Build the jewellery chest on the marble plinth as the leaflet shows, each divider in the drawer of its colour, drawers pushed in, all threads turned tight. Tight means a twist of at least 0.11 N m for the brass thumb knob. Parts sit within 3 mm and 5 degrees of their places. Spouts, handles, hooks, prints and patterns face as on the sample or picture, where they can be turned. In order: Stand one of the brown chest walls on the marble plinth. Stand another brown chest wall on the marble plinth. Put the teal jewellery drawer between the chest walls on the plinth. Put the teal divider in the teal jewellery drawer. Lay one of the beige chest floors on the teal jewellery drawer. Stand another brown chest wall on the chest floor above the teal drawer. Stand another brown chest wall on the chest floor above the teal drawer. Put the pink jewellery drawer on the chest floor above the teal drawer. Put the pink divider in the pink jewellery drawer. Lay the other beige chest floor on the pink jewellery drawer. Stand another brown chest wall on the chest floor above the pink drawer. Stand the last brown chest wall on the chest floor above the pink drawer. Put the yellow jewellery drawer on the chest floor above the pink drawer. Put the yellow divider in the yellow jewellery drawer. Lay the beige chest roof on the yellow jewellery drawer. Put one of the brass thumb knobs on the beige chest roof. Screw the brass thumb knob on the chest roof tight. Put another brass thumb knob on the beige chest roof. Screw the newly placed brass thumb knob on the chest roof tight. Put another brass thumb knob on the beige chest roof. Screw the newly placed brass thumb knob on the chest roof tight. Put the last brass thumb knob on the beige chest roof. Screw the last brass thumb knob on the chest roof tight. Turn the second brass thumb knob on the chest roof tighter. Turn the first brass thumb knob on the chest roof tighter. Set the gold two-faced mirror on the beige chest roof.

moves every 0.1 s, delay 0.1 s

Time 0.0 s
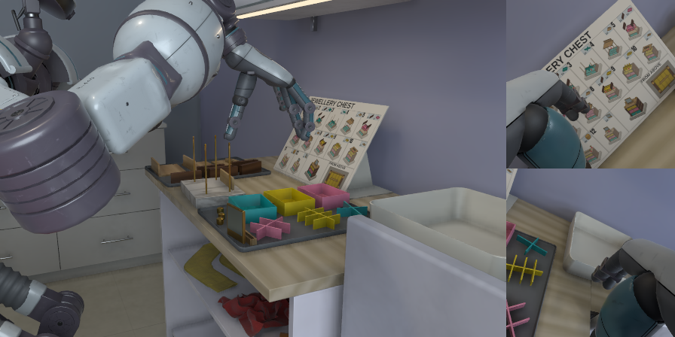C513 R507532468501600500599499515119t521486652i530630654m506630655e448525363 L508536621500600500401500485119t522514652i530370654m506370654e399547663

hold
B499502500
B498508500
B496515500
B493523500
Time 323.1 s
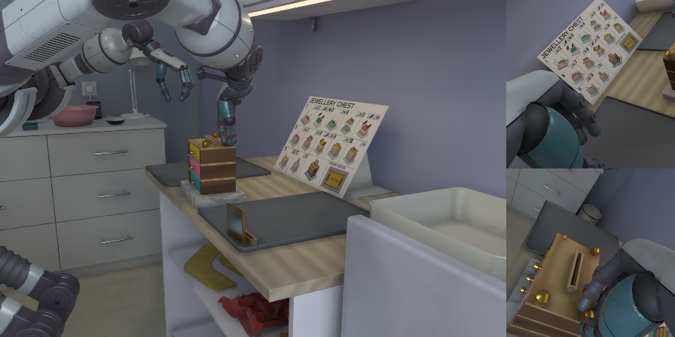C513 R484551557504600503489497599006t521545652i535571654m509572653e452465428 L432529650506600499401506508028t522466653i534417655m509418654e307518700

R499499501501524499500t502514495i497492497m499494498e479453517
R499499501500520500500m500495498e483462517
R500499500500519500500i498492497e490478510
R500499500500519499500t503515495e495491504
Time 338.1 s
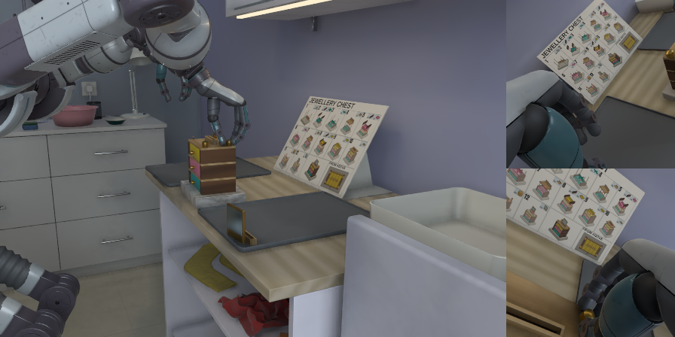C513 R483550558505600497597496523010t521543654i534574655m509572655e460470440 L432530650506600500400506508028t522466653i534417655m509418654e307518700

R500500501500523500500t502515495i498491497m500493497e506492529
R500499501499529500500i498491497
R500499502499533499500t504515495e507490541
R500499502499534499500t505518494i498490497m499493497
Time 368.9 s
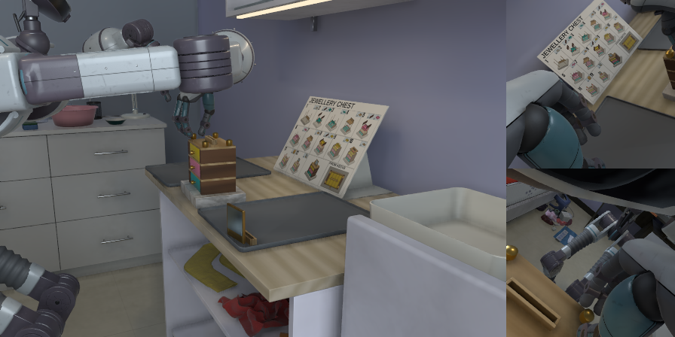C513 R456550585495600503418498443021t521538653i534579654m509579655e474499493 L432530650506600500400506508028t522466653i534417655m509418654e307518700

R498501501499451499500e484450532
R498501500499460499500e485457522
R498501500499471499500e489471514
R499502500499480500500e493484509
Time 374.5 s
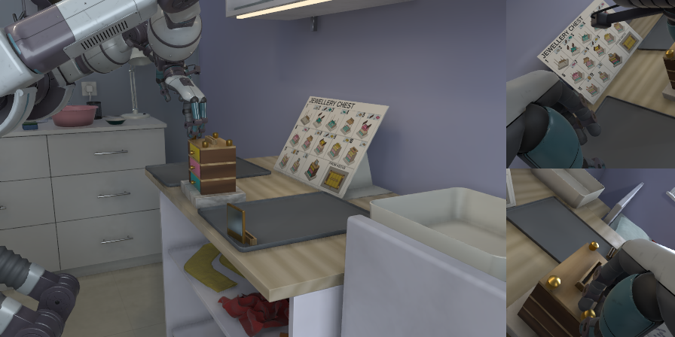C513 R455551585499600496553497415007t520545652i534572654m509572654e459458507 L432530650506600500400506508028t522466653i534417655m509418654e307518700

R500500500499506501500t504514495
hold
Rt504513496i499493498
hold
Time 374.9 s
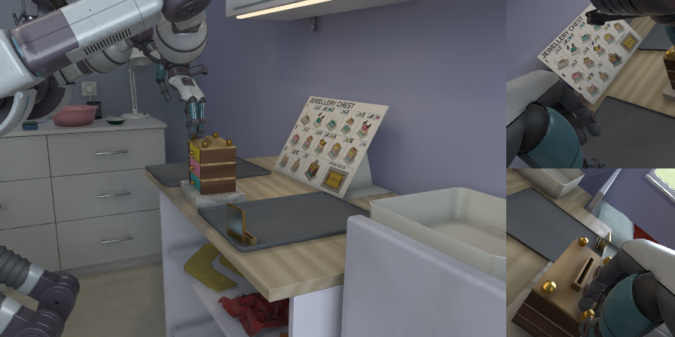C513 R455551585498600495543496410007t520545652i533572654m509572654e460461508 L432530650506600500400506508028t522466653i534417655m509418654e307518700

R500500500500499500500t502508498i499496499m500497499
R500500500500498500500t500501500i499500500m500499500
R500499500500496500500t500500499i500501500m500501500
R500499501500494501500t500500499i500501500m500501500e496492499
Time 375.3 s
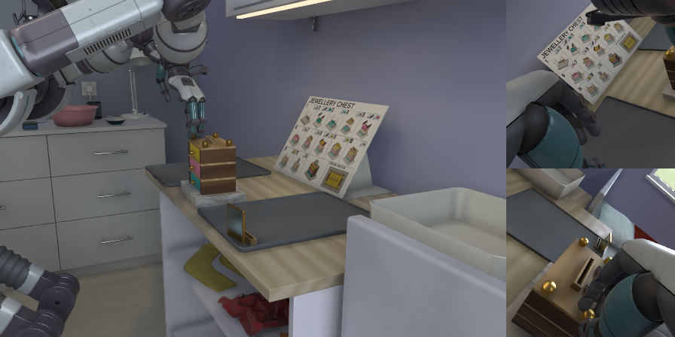C513 R455551585499600495544496410008t520544653i534572655m509572654e460461508 L432530650506600500401506508028t522466653i534417655m509418654e307518700

R500498501500489501500t500500499i500501500m500502500
R499497500500483500500t500499500e496489493
R499498499500472500500t500496500i500504499m500504499
R499499499501457500500m500504499e501491474
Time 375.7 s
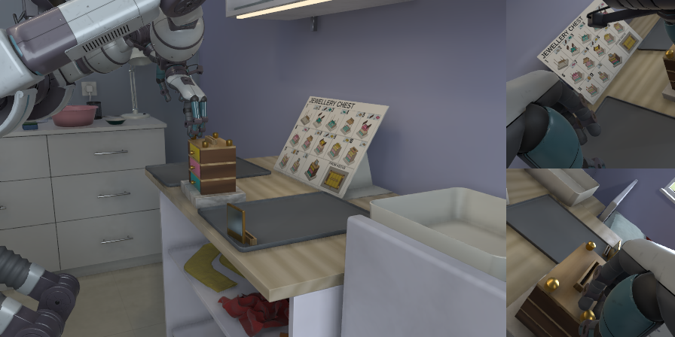C513 R455550585499600495557496418011t520543652i534574655m509575655e459458507 L432530650506600499400506508028t522466653i534417655m509418654e307518700

R499500498501446500500i500503500
R498500497501442500500t501498501i500502501
R499500496501441500500m500501501
R500500497501441501500t501499501
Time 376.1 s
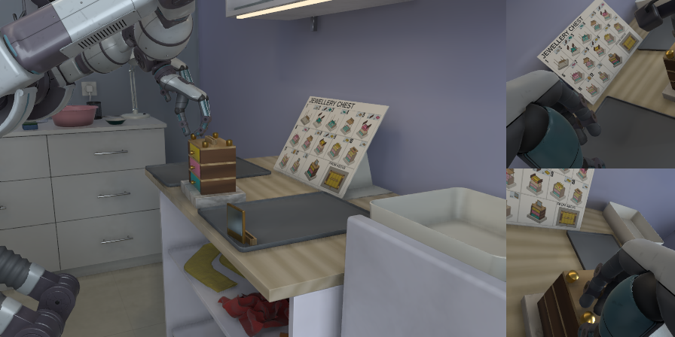C513 R455549585503600495598496483020t520538653i534578655m509579654e461457487 L432530650506600499401506508028t522466653i534417655m509418654e307518700

R500500497501441501500e508520424
R501500497502443501500
R501500497502447501500e501525431
R501500498502454501500
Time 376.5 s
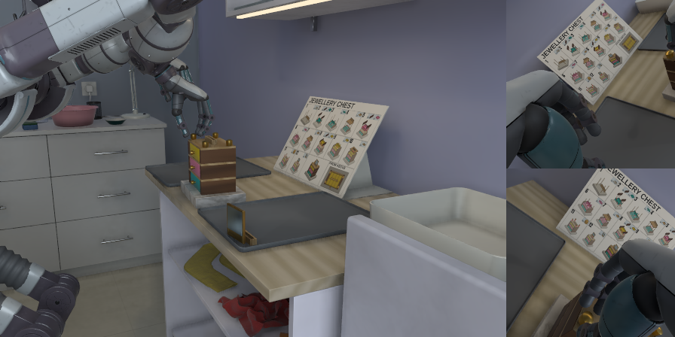C513 R455549584506600497585496552021t521538653i534578655m509579655e464463465 L432530650506600499401506508028t522466653i534417655m509418654e307518700

R501500499502460501500t500499500e495513459
R501501499501463501500e494506469
R502500499501466501500e495504478
R502500500501469502500
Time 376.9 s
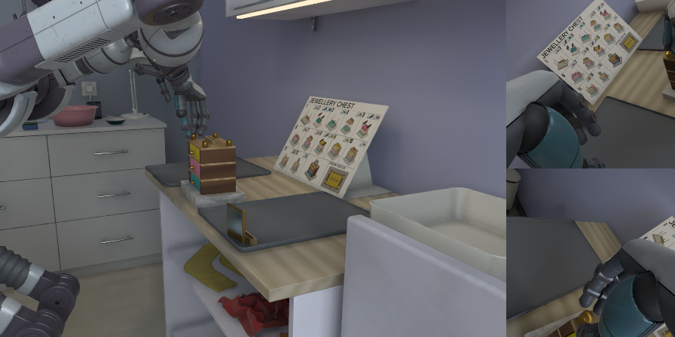C513 R455549584507600501541496591022t521537653i534578655m509579655e462468448 L432530650506600499401506508028t522466653i534417655m509418654e307518700

R503500500501471502500
R502501500501471501500e512545490
R502501500501470501500e516560494
R502502499500469502500
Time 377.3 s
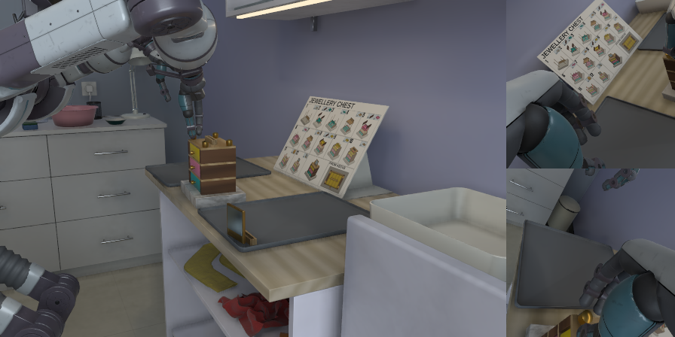C513 R456549584506600504499496600022t521537653i534578655m509579655e464476443 L432530650506600500401506508028t522466653i534417655m509418654e307518700

R502500500500466502500
R501500501500464501500
R501501502500461501500e513536529
R501501502499455501500
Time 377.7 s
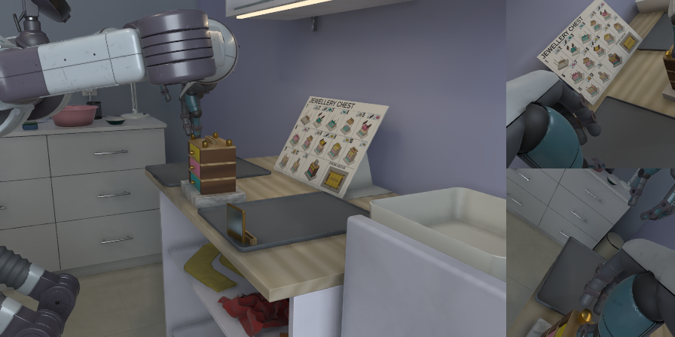C513 R456549584503600507448496585022t521537653i534578655m509579655e470500448 L432529650506600500400506508028t522466653i534417655m509418654e307518700

R501500502499449501500e513524552
R501500503499444501500e511515560
R500500503498442500500
R499501503498441500500e505498570
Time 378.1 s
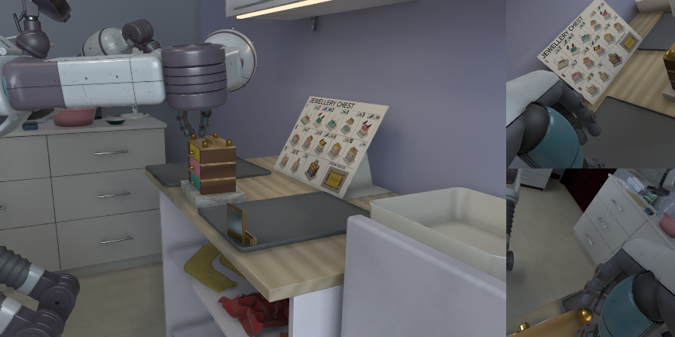C513 R457549584499600507405496530022t521537653i534578655m509579655e475508470 L433529650506600500400506508028t522466653i534417655m509418654e307518700

R499500503498441500500e500484565
R499499503498441500500e495464560
R498499503498442499500e491457555
R498500502498444499500e489458546
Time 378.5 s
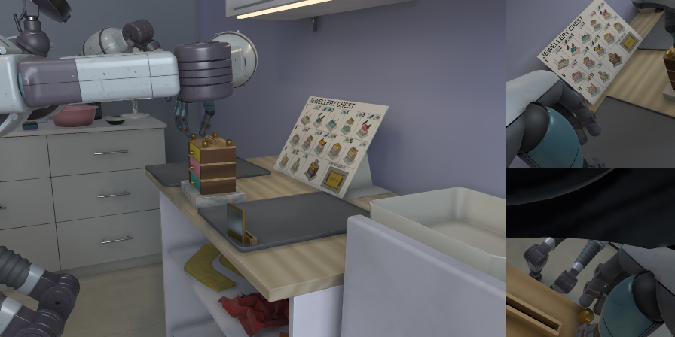C513 R457550585495600505409497459022t521537653i534578655m509579655e475502488 L433529650506600500400506508028t522466653i534417655m509418654e307518700

R498501502498446499500e486454538
R498503501498452499500e484452531
R499500501499461498500e485457521
R498502500499472499500e490474511
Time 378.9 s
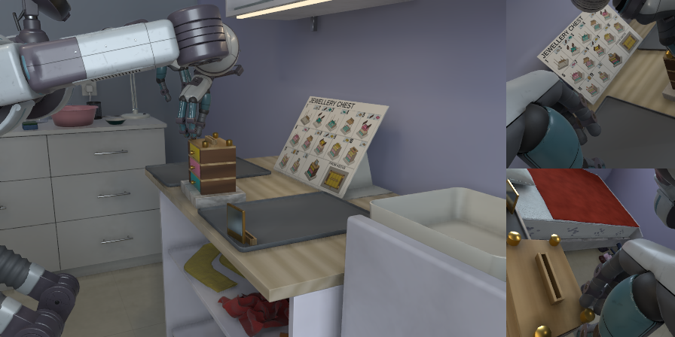C513 R456550585494600499462497408022t521537653i534578655m509579655e469484504 L433529650506600500400506508028t522466653i534417655m509418654e307517700

R500501500500481499500e494484505
R500502499500490499500
R500501499500496499500
R500500500
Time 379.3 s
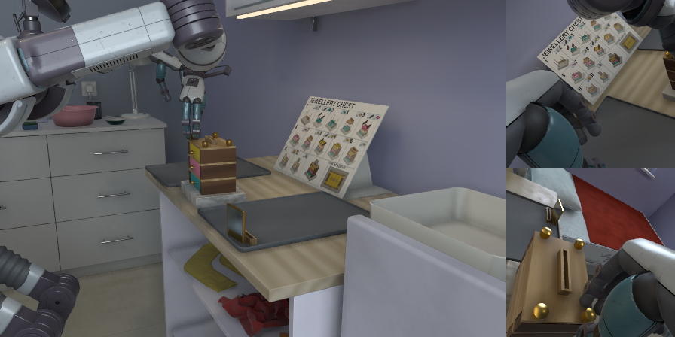C513 R456551585496600498491497400022t521537653i534578655m509579655e467477507 L432530650506600500400506508028t522466653i534417655m509418654e307518700

hold
Rt500501500i500499500m500499500
Rt500505500i500495500m500496500
R500500500500501500500t500506500i500494500m500495500
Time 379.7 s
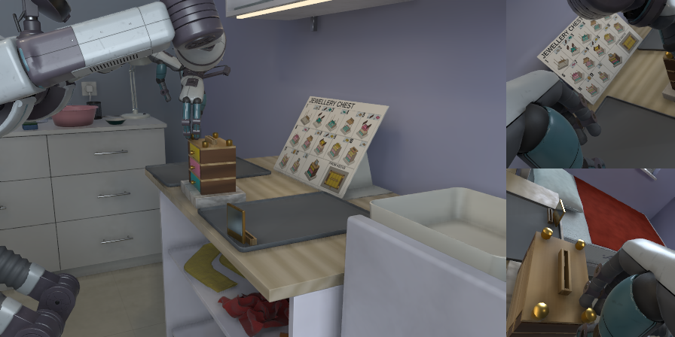C513 R456551585496600497492497400021t521537653i534578655m509579655e467477507 L432530650506600500400506508028t522466653i534417655m509418654e307518700

R500500500500502500500t500505500i500494500m500495500
R500500500500503500500t500505500i500495500m500495500
R500500500500504500500t500501499i499498499m500499499
R500500500500506500500t501507498i499495498m500496498
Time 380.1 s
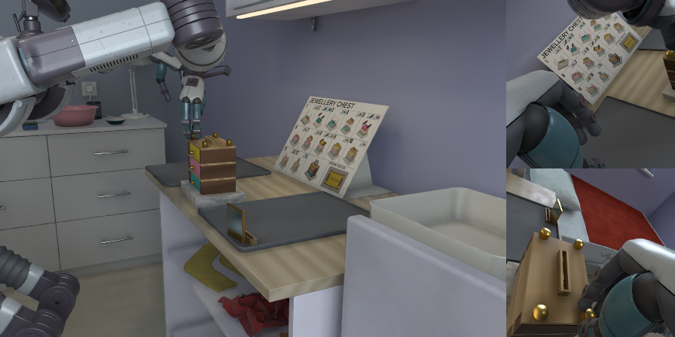C513 R456551585496600497489497401010t521543654i534572655m509574655e467477507 L432530650506600500401506508028t522466653i534417655m509418654e307518700

R501500501500512500500t502516495i498492497m499493496e500499499
R501500500500519500500t502517494i498491497m499491496
R501500500500533500500t502514495e503502489
R501500499500547501500t502515495i498490497e505503480
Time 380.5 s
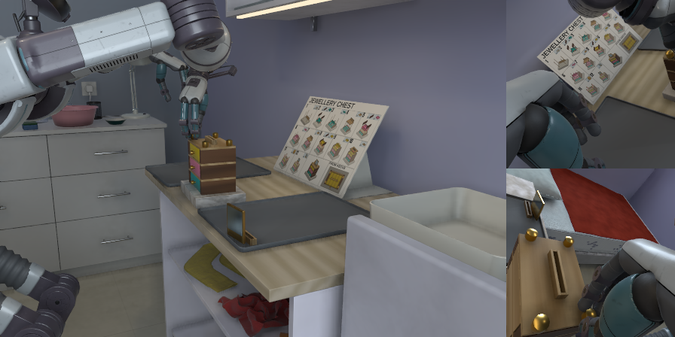C513 R456551585496600498468497405007t521546652i534572655m509573654e467478506 L432530650506600500400506508028t522466653i534417655m509418654e307518700

R502499498500557501500e506501468
R501500498500559501500t502517494i498489496m500491496e507502459
R501499498501560500500t503520493i497488495m500490496e506500449
R501499498501559500500e502494441
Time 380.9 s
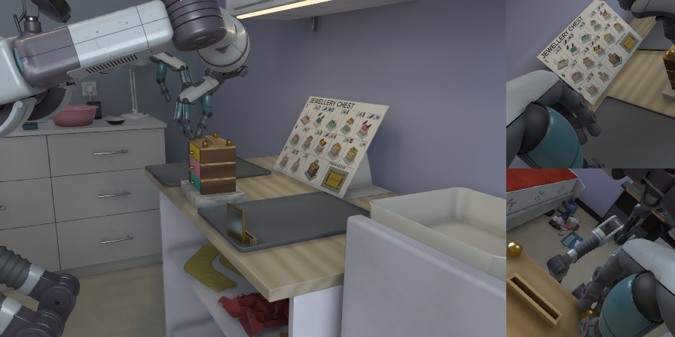C513 R456551585496600501410497456006t521546652i534571655m509573654e469478495 L432530650506600499401506508028t522466653i534417655m509418654e307518700

R500499498501559501500e498490439
R500499498501559501500t502519493e492482439
R500499499502560500500e486475440
R499499499502560499500e478463446
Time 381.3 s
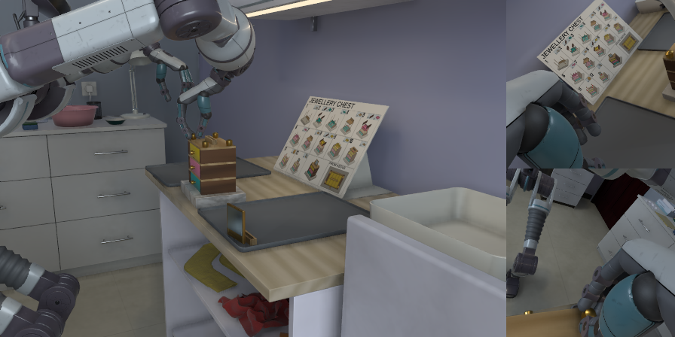C513 R457551584499600504407498537006t521546652i534572655m509573654e468473472 L432530650506600499401506508028t522466653i534417655m509418654e307518700

R499499499502554500500e473455461
R499499500502547500500
R500499500501542499500e469450491
R500499501501536499500e469451502
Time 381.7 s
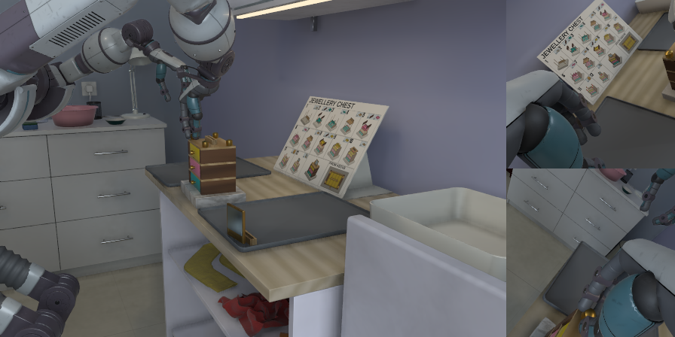C513 R456551583502600504456497590006t521546652i534572655m509572654e458455457 L432529650506600499401506508028t522466653i534417655m509418654e307518700

R500499501501530499500e470454511
R500499501501523499500e478468510
R500499501500517499500e489485503
R501499500500514499500e497496498
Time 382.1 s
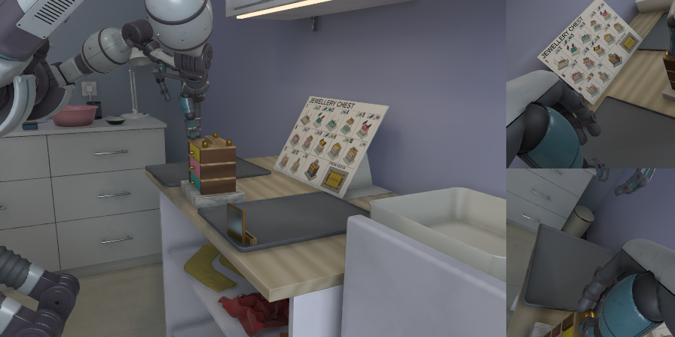C513 R455551583504600504495496600006t521545653i534571654m509572654e447438460 L432529650506600499401506508028t522466653i534417655m509418654e307518700

R501499500500514499500e499499497
R501499501500515499500t501519493i498489496m499492496e499499498
R501499501500516499500e500501499
R501499501500516499500e502503499
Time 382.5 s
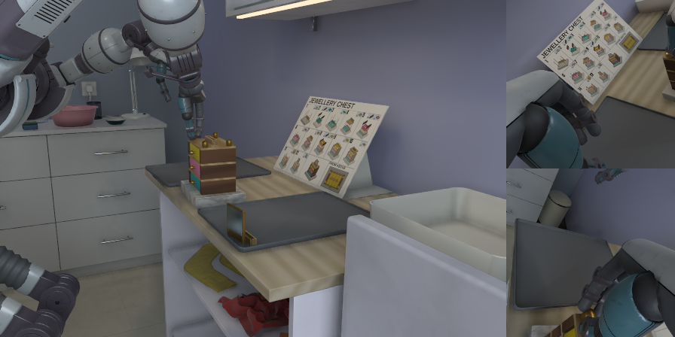C513 R455551583504600503516496599006t521545652i534571654m509572654e446438459 L432530650506600500400506508028t522466653i534417655m509418654e307518700

R500500501500518499500e510514494
R500500501500525499500e520530491
R501499501500532499500e527540495
R501499501500538499500e521527512
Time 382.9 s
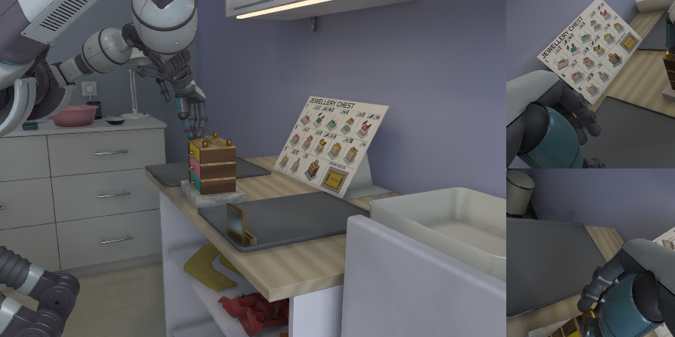C513 R455551584505600502545496589006t520546652i534570654m508572654e450443457 L432530650506600500401506508028t522466653i534417655m509418654e307518700

R501499502499544499500
R501499502499549499500e498485555
R501499502499555499500
R501499502499558498500e489481575
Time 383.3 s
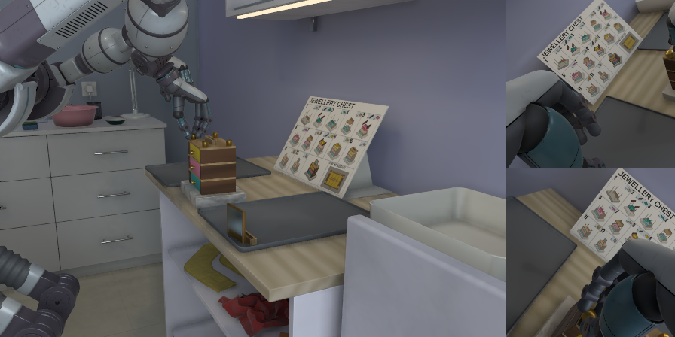C513 R454551584504600499589497546005t519545652i534570654m508572654e455448468 L432529650506600500400506508028t522466653i534417655m509418654e307518700

R502499502498557498500t505519493m500491496e498500569
R501499502497554499500
R502500501498554500500
R502499501498557500500t509520493
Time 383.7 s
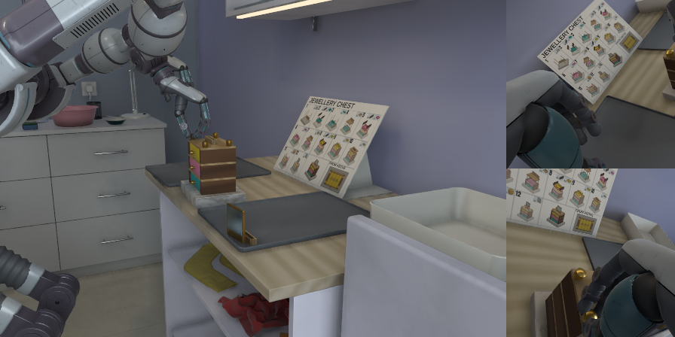C513 R455551585502600497595497470005t516545652i534568654m509573654e455447493 L432530650506600500400506508028t522466653i534417655m509418654e307518700

R501499500498553500500e505522537
R501499500498543500500e515534521
R501500499498530500500t510519494i498494498m499487495e518537510
R500500498498520501500m499485494
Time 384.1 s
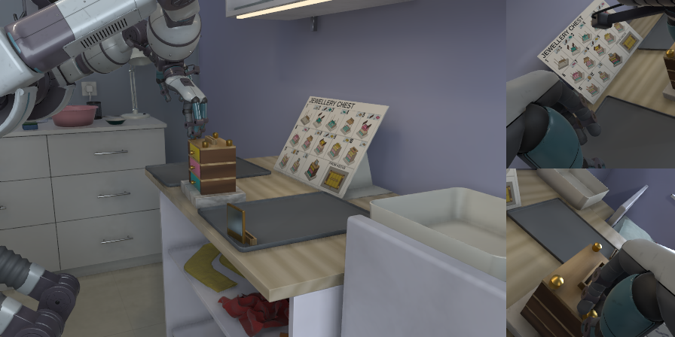C513 R455551586499600496555497417005t518546652i534566653m509576655e457455507 L432530650506600500400506508028t522466653i534417655m509418654e307518700

R499500498499511500500
Rt503520493i499498499
R497500499500501500500
Rt501517493i499499499
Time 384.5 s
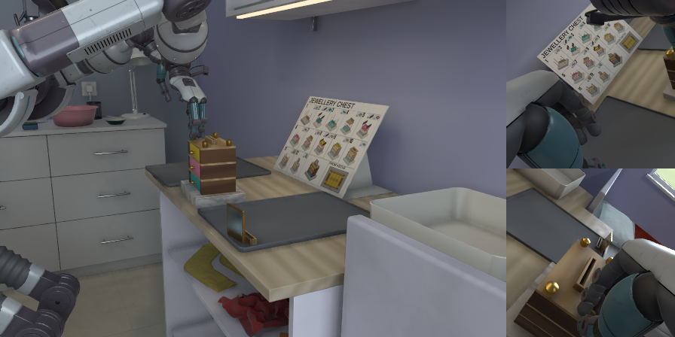C513 R456551586499600496543497410003t524547652i533565653m510575655e460461508 L432530650506600499400506508028t522466653i534417655m509418654e307518700

Rt500515495m499486494
R497499498499499501500t500508498i500499500m499493498
R497499498499497500500t501500500i500500501m500499500
R497498498500495500500m500501500
